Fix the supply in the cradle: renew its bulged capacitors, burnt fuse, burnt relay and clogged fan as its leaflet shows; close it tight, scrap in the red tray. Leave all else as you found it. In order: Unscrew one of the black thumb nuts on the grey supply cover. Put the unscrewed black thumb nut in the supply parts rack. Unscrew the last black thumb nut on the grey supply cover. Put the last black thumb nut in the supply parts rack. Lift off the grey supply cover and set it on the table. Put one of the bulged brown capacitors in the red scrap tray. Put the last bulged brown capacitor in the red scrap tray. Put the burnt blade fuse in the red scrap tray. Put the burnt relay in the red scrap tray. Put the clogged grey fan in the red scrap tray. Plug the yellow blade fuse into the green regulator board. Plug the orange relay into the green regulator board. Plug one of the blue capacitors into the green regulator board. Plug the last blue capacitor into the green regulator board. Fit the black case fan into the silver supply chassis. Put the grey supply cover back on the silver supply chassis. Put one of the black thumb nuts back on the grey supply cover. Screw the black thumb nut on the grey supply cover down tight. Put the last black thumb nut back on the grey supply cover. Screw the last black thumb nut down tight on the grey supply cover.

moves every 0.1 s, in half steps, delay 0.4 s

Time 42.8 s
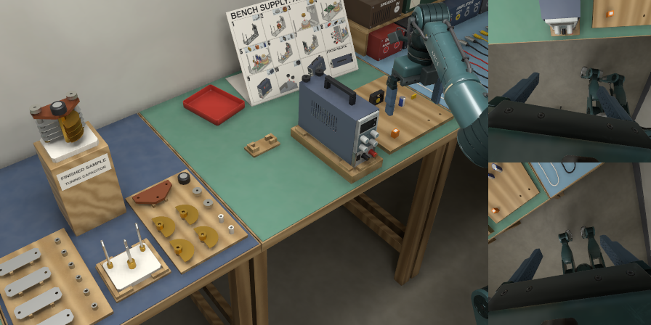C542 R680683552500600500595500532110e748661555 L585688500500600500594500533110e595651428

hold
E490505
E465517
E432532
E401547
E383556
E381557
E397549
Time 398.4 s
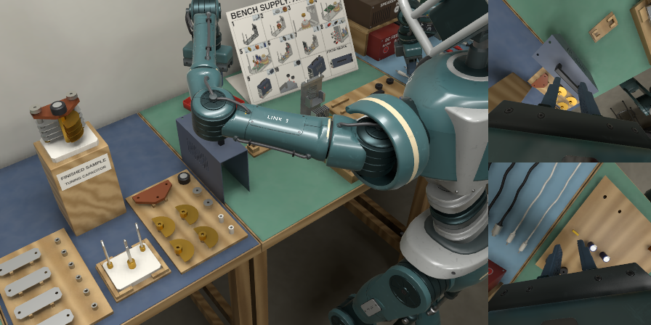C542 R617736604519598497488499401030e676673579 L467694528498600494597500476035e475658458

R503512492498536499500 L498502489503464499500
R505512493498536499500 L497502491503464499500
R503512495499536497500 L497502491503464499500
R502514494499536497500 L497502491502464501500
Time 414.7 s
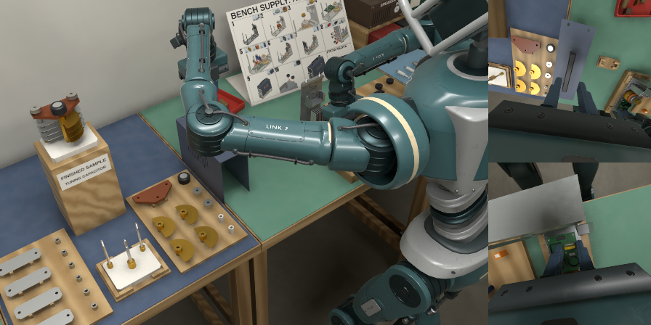C542 R557739528515597479418500443026e613682578 L465695521500600500582500557030e474658449

R546468549505490503500
R553472554505488503500
R544482545507480507500
R532494534508472513500
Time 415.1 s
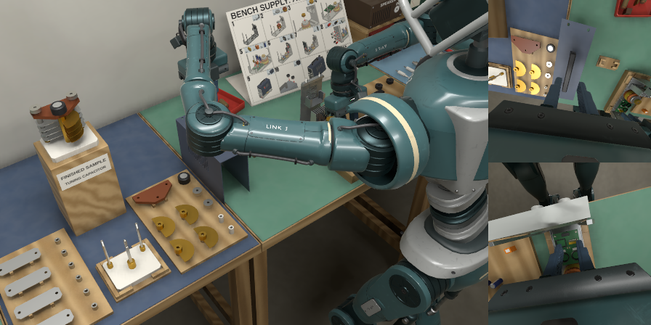C542 R560731532514597480419500441026e619677581 L465695521500600500582500557030e474658449

R526500525509468516500
R524502521509466516500
R524502521509466516500
R524502521509468516500
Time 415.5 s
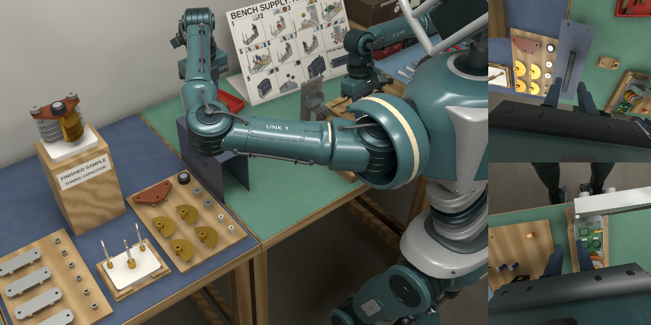C542 R570726542511598487427499431026e632674584 L465695521500600500582500557030e474658449

R524502521509468516500
R524502521509468516500
R522500520509468516500
R521500519509466516500
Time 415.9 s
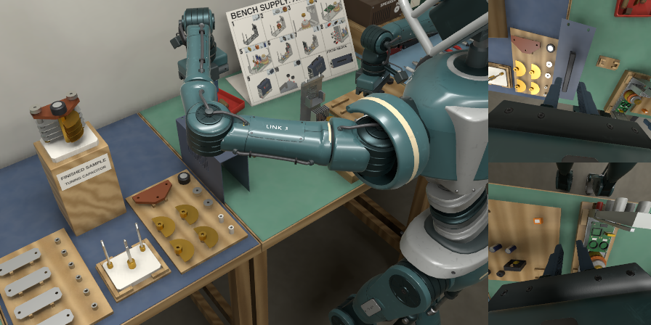C542 R575727547501600495447496415026e642674585 L465695521500600500582500557030e474658449

R521500519509466516500
R522500518507468517500
R523504513503468517500
R524508507499468519500
